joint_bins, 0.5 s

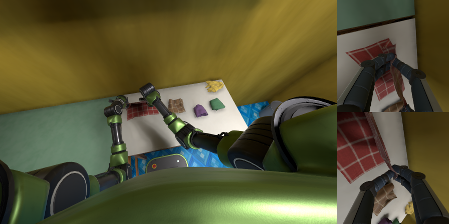R joints -30 20 85 -1 -107 44, 604 2 104, 61 -18 -77, 76 -17 63, 0, tips 0 -5 147, 12 6 148, -12 7 148. L joints 3 -2 105 23 -43 147, 605 219 103, 42 -1 -91, 86 -31 41, 0, tips 0 4 146, 12 -5 148, -12 -5 147. Torso joints 647. Base. Head -11 63. Camera 96 -11 853, 44 -9 -89, -19 -98 0

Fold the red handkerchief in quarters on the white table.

123 105 145 132 143 129 0 128 128 128 128 128 128 128 128 128 133 103 130 163 159 93 0 128 128 128 128 128 128 128 128 128 128 128 128 128 128 128
